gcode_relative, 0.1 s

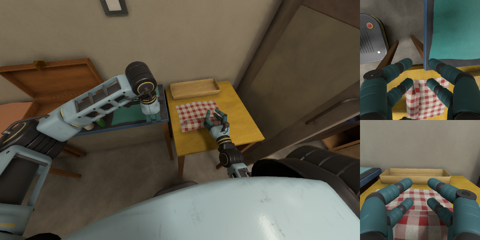R 408 -271 88, 99 -10 -2, -10 -99 3, 22, tips 19 -19 131, 19 19 131, -19 20 131, -19 -19 131. L 444 1 141, 18 -2 -98, 98 -12 18, 23, tips 18 19 131, 19 -19 131, -19 -19 131, -19 19 131. Base. Camera 119 -19 569, 52 -15 -84, -28 -96 0

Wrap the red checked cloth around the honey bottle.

T1 G91 G1 X-0.5 Y0.0 Z-0.2 A0.0 B0.0 C0.0 S22.5
T2 G91 G1 X0.0 Y0.0 Z0.0 A0.0 B0.0 C0.0 S22.4
